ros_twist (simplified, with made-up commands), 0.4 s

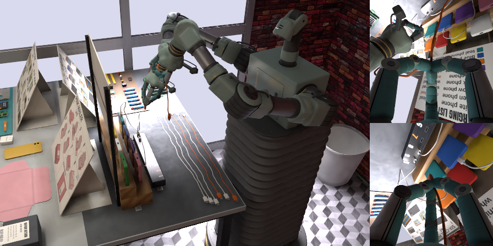R 496 -295 245, 41 -7 -91, 90 -15 42, 0, tips 0 -4 147, 9 5 147, -7 3 147. L 501 -152 439, 17 -47 -86, 32 86 -41, 0, tips 0 7 134, 8 -4 134, -6 -3 133. Base. Camera 1034 943 1116, -41 -70 -59, -87 49 3

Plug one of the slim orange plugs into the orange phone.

right_twist: {linear: {x: 0.111, y: -0.192, z: 0.085}, angular: {x: 0.02, y: 0.13, z: -0.20}}
right_gripper: {position: 0.000}
right_thumb: {thumb_x: 0.000, thumb_y: 0.000, thumb_z: 0.000}
right_index: {index_x: 0.000, index_y: 0.000, index_z: 0.000}
right_middle: {middle_x: 0.000, middle_y: 0.000, middle_z: 0.000}
left_twist: {linear: {x: 0.004, y: -0.129, z: -0.113}, angular: {x: -0.28, y: 0.44, z: 0.57}}
left_gripper: {position: 0.000}
left_thumb: {thumb_x: 0.000, thumb_y: 0.000, thumb_z: 0.000}
left_index: {index_x: 0.000, index_y: 0.000, index_z: 0.000}
left_middle: {middle_x: 0.000, middle_y: 0.000, middle_z: 0.000}
cmd_vel: {linear: {x: 0.000, y: 0.000}, angular: {z: 0.000}}
